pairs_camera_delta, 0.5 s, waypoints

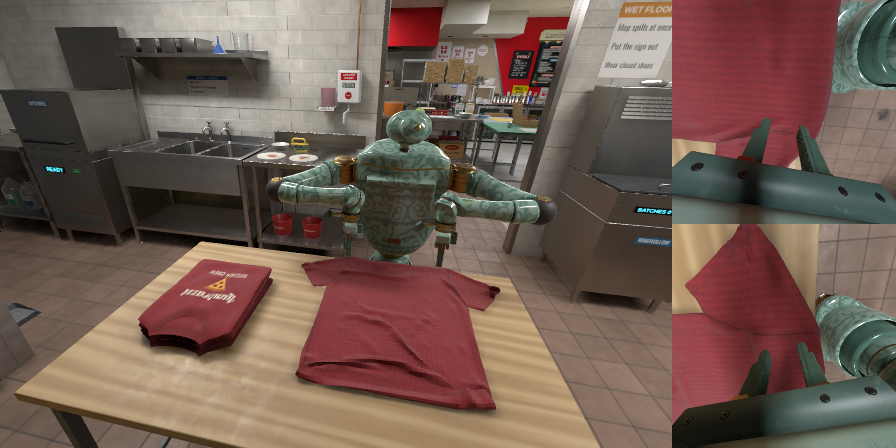R 47 98 1165, -5 93 38, 0 -38 93, 37. L 378 133 1104, -1 93 36, 37 -33 87, 37. Base. Camera 1467, 2 -90 -43

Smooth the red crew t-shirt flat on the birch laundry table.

R: position x=+7 y=+13 z=-65 rotation rx=-6.5 ry=-19.1 rz=-4.2 grip=+13 | L: position x=-13 y=+11 z=-62 rotation rx=-8.4 ry=+17.5 rz=+6.6 grip=+13 | base forward=+0 left=+0 turn_left=+0.0
